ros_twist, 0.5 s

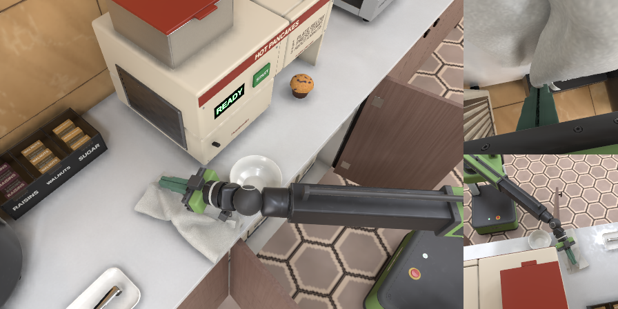R 960 605 61, 90 29 -32, -31 95 0, 1. Camera 503 858 953, 36 -42 -84, -75 -66 1

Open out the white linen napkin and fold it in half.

twist: {linear: {x: 0.033, y: -0.035, z: -0.054}, angular: {x: -0.06, y: 0.22, z: -0.13}}
gripper: {position: 0.000}
